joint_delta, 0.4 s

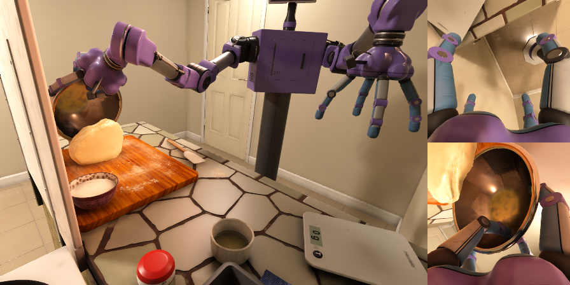R joints 60 35 47 11 -142 136, 528 -830 254, -50 -68 -53, -35 -40 85, 22, tips 0 24 148, 94 3 183, 1 66 179, -94 4 183. L joints 80 -23 32 56 -148 145, 737 -27 237, 0 0 -100, -45 -89 0, 195, tips 0 110 179, 110 0 179, 0 -110 179, -110 0 179. Camera 1288 -481 384, -92 9 -37, 7 100 5

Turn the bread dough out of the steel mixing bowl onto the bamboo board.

R487439472337537499483t500514472i482493503m500497500r520493503 L499500502500500500500
